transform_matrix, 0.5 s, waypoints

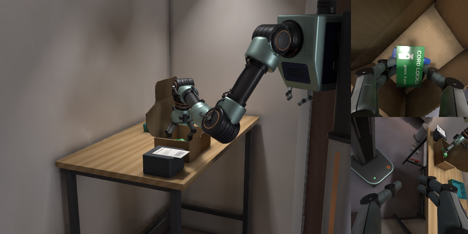R 321 -178 190, -8 71 -70, 64 58 51, 33, tips 0 -26 145, 12 24 147, -12 24 147. L 442 355 55, 17 -3 -98, -20 -98 0, 52, tips 0 35 145, 12 -34 146, -12 -34 146. Base. Camera -876 1195 537, 83 -51 -24, -53 -85 -1
right matrix: -0.765 0.639 -0.081 0.321 0.409 0.579 0.706 -0.178 0.497 0.507 -0.704 0.190; gripper: 0.033; thumb: 0.000 -0.026 0.145; index: 0.012 0.024 0.147; middle: -0.012 0.024 0.147
left matrix: 0.964 -0.204 0.171 0.442 -0.202 -0.979 -0.033 0.355 0.174 -0.003 -0.985 0.055; gripper: 0.052; thumb: 0.000 0.035 0.145; index: 0.012 -0.034 0.146; middle: -0.012 -0.034 0.146
base: 0.000 0.000 0.000

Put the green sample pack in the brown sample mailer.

right gripper: 0.034; index: 0.012 0.025 0.147; middle: -0.012 0.025 0.147
left matrix: 0.964 -0.204 0.170 0.442 -0.201 -0.979 -0.033 0.354 0.173 -0.002 -0.985 0.086; gripper: 0.066; thumb: 0.000 0.042 0.145; index: 0.012 -0.041 0.146; middle: -0.012 -0.040 0.146
